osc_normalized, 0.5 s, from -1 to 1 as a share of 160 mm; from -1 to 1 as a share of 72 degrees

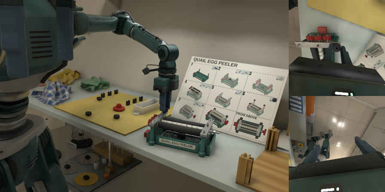R 303 -373 1243, 0 0 -100, 0 -100 0, 110. L 410 330 955, 0 0 -100, 44 90 0, 26. Base. Camera 481 -707 1304, -14 95 -28, 99 16 4

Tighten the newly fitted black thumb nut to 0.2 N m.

[0.000, 0.000, 0.000, 0.000, 0.000, 0.000, -1.00, 0.001, -0.001, -0.001, -0.006, -0.002, 0.814, 0.26, 0.000, 0.000, 0.000]
